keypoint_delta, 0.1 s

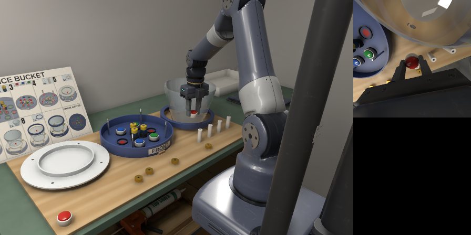R 89 458 1039, 0 100 0, 84 0 55, 36. Base. Camera 583, 2 42 91, 100 -4 0

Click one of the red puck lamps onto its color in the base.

R446498505528501518472501478 B500500500
